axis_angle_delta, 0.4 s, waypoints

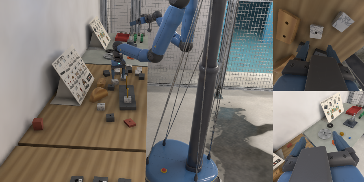R 508 -392 367, 86 -34 -37, -37 -93 0, 94. L 490 36 68, -1 0 -100, -82 -57 1, 62. Base. Camera -150 1674 796, 26 -86 -43, -95 -31 3

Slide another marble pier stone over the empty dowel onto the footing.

right position: 0.0 0.0 0.0
left position: 3.3 -2.4 -0.6; rotation: -0.08 -0.30 0.95 1.6
base: 0.0 0.0 0.0
